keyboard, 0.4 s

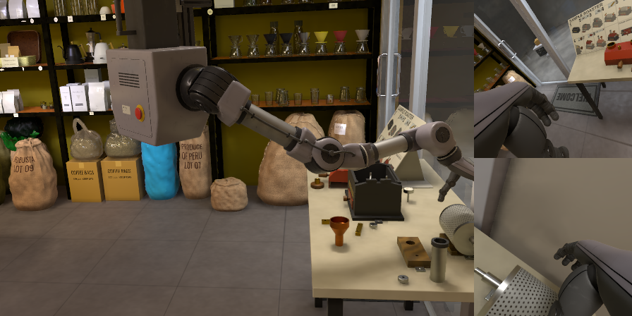R 638 516 1271, 0 100 0, 99 0 -13, 96, tips 15 -22 118, 27 115 118, 5 116 119, -17 117 116, -42 111 96. L -109 317 2003, 0 100 -1, -78 -1 -62, 40, tips 15 -19 124, 23 -74 125, 5 -75 126, -13 -75 122, -34 -75 109. Base. Camera 662, -1 27 96, 100 5 0

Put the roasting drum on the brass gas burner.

R> f48 w1 L> x1
